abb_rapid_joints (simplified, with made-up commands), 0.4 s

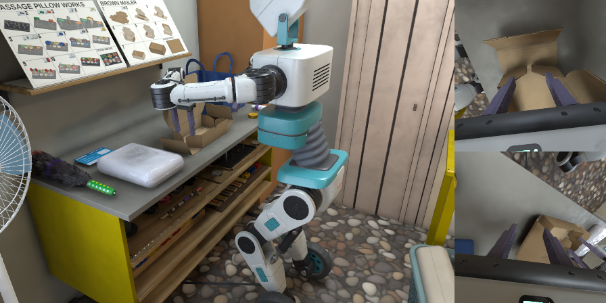R joints 70 73 -75 108 109 -63 7, 443 -237 95, 12 56 -82, -38 79 48, 61. L joints 84 34 -87 94 89 -83 -27, 489 111 77, 1 -15 -99, 100 6 1, 70. Torso joints 282. Base. Camera -456 1198 624, 50 -76 -42, -84 -55 -2
T_ROB_R: MoveAbsJ [69.8,73.2,-75.3,108.0,109.1,-63.2,6.7], v10, fine, tool0;
T_ROB_R: g_MoveTo 60.8;
T_ROB_L: MoveAbsJ [84.4,34.0,-86.6,93.8,89.0,-82.9,-27.2], v10, fine, tool0;
T_ROB_L: g_MoveTo 69.6;
Set_torso [282.0];
Set_base [0.0,0.0,0.0];

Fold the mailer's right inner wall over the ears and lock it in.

T_ROB_R: MoveAbsJ [64.5,72.2,-75.1,101.4,111.6,-50.6,11.9], v150, fine, tool0;
T_ROB_L: MoveAbsJ [83.6,33.9,-87.2,93.9,88.4,-82.4,-27.0], v20, fine, tool0;
T_ROB_L: g_MoveTo 70.2;
